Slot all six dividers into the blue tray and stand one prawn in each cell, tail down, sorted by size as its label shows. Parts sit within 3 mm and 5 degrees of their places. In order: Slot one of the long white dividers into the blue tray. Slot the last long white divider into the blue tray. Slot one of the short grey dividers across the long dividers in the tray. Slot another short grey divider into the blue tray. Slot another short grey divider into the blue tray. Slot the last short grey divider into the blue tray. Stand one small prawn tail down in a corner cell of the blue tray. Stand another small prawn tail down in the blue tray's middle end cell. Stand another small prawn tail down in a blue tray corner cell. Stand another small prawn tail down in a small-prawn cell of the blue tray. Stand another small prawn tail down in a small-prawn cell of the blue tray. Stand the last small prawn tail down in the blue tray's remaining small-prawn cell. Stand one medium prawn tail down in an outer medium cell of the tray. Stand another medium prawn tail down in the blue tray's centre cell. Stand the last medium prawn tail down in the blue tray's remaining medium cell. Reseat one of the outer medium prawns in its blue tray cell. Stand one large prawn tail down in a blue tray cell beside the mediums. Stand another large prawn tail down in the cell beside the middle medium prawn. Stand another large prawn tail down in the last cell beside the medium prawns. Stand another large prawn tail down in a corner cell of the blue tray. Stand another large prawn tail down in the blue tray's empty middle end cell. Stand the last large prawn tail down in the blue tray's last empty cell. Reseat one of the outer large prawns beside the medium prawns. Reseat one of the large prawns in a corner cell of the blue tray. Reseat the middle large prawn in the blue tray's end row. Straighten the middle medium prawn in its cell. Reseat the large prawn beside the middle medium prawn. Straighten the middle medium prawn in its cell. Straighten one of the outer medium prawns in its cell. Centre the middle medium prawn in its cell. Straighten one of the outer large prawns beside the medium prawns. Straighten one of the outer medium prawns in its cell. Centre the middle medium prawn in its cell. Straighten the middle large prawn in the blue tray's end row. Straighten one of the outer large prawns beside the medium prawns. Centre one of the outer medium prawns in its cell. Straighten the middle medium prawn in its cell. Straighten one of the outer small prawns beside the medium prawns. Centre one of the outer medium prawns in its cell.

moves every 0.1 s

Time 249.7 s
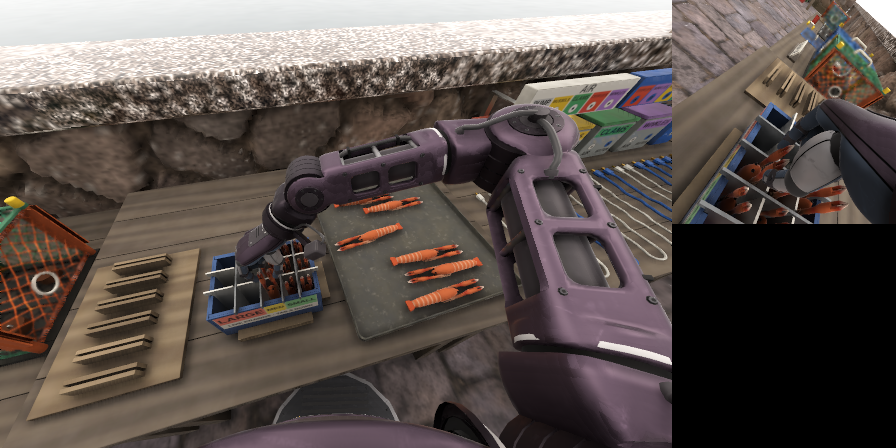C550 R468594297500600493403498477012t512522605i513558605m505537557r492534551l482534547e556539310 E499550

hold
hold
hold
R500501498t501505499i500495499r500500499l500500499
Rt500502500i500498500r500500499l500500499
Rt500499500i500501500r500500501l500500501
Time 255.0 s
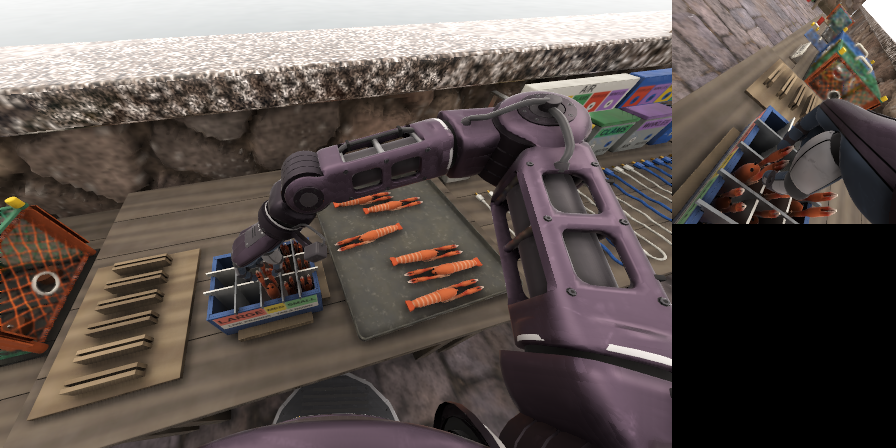C550 R469589296500600500403500474013t513521604i513557605m505537558r492534552l482534547e556535310 E499550

R499452500e502477493
R499452499e502476492
R499460499
R499471499
R499485499
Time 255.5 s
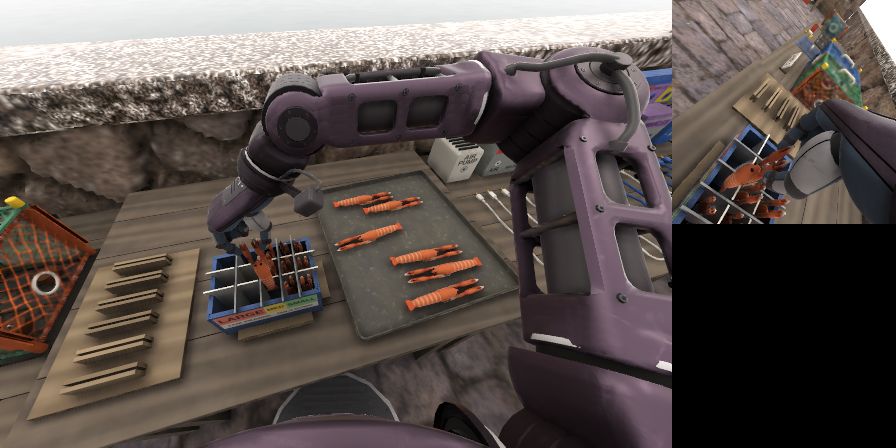C550 R468568296500600500403500474013t513521604i513557605m505537557r492535551l482534546e557525307 E499550

R499494499
hold
hold
R499506500
R499514500499500500500
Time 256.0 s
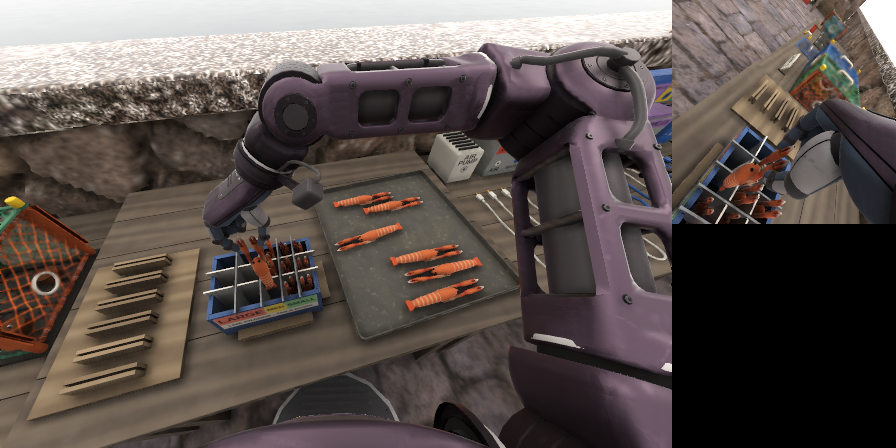C550 R468567296500600500403500474013t513521604i513557605m505537557r492535551l482534546e557525306 E499550

R499525500
R499534500498500500500e499517506
R499539501e499518506
R499540501499500500500e498520506
R499538500499500500500e498519505
